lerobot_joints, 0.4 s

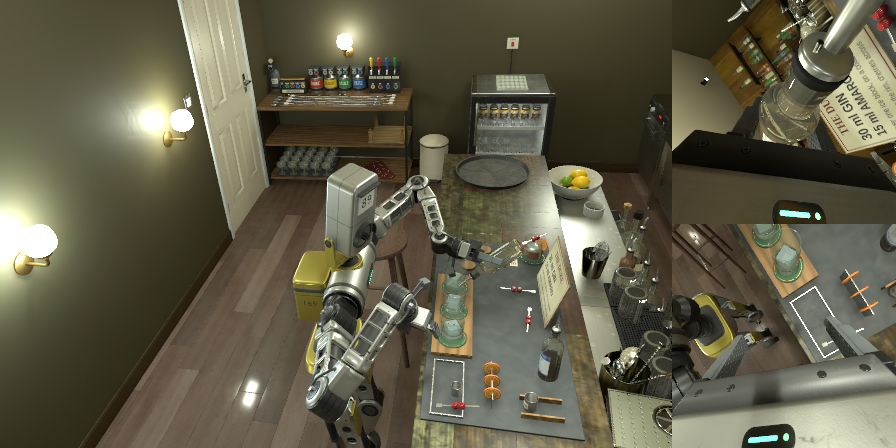R joints 132 82 -84 127 134 -93 -12, 276 -232 223, 18 46 -87, 94 -35 0, 110. L joints 115 52 -112 132 3 -52 -37, 512 93 215, 91 -41 -3, 30 71 -64, 55. Torso joints 480. Base. Camera 361 -1300 1249, -22 82 -54, 98 20 -8
{"right_j1.pos": 131.9, "right_j2.pos": 82.5, "right_j3.pos": -84.3, "right_j4.pos": 126.6, "right_j5.pos": 133.7, "right_j6.pos": -93.4, "right_j7.pos": -11.7, "right_grip.pos": 100, "left_j1.pos": 114.6, "left_j2.pos": 52.5, "left_j3.pos": -111.8, "left_j4.pos": 131.6, "left_j5.pos": 3.1, "left_j6.pos": -51.6, "left_j7.pos": -37.4, "left_grip.pos": 50, "t1.pos": 479.8, "forward.pos": 0.0, "left.pos": 0.0, "turn_left.pos": 0.0}

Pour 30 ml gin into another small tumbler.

{"right_j1.pos": 132.0, "right_j2.pos": 82.5, "right_j3.pos": -84.3, "right_j4.pos": 126.6, "right_j5.pos": 133.7, "right_j6.pos": -93.4, "right_j7.pos": -11.7, "right_grip.pos": 100, "left_j1.pos": 114.8, "left_j2.pos": 52.5, "left_j3.pos": -111.9, "left_j4.pos": 131.1, "left_j5.pos": 4.8, "left_j6.pos": -50.8, "left_j7.pos": -37.6, "left_grip.pos": 41, "t1.pos": 479.8, "forward.pos": 0.0, "left.pos": 0.0, "turn_left.pos": 0.0}
